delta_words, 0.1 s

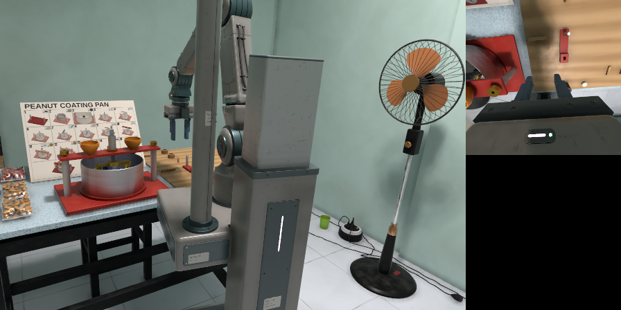R -182 315 1236, 0 100 0, 82 0 57, 44. Base. Camera 489, 2 29 96, 100 -7 0

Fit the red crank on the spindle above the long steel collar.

R right 36 down 34 away 29 tipaway 0 B500500500
